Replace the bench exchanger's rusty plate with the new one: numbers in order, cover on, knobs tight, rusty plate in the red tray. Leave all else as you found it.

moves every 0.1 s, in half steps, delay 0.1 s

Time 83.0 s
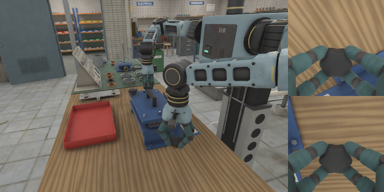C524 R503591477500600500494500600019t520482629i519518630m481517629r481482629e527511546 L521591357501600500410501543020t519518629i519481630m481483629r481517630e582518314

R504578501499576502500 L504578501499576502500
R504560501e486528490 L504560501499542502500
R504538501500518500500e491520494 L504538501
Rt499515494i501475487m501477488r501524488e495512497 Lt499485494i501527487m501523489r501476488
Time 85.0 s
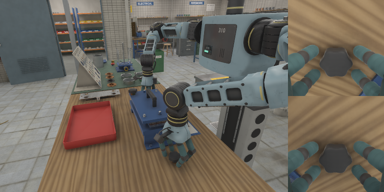C524 R503605477500600500537500593044t518470631i519530631m481530631r481470631e524517543 L522605357500600500437500578044t518530631i519470631m481470631r481530631e579523315

R502388501500582500500 L502394499500588500500
R502370501500604500500 L502380501500610500500
R502366501500618500500 L502378501500622500500
R502366499501626498500 L502380501501628498500e509458498
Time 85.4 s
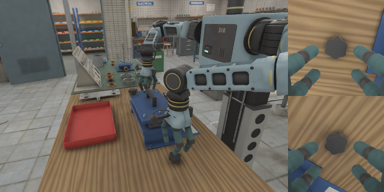C524 R503589477500600500569500572044t518470631i519530631m481530631r481470631e529514547 L522590357500600500474500597044t518530631i519470631m481470631r481530631e583518314

R500372494501630498500 L502382501501630498500e506458500
R491388479501632498500 L502390507501632498500e499462502
R482408458501632498500 L504402518500632500500e493472504
R467434429501632498500 L507422537500632500500e479476509
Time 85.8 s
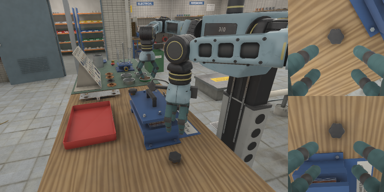C524 R502569476500600500600500510044t518470631i519530631m481530631r481470631e530508548 L522571357500600500544500590044t518530631i519470631m481470631r481530631e584512313

R454460405501630498500 L508444556500632500500e468478512
R445480386500630500500 L511468575499632498500e455484515
R442492375500630500500 L512484590501632498500e443488522
R440498373499628502500e434466371 L514494599501632498500e435490528
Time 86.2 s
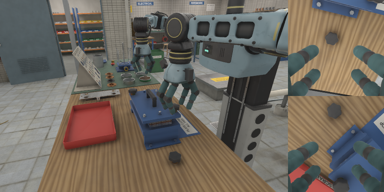C524 R496560463501600501581500441044t518470631i519530631m481530631r481470631e520501535 L523560365499600500593501537044t518530631i519470631m481470631r481530631e580508315

R443500378499622502500e448474375 L515498601500630500500e432490532
R454500397498602501500e464482393 L515500601500628500500e431492536
R466500423497578503500 L516500597502622501500e434494539
R479500453497548503500 L514500582502602499500
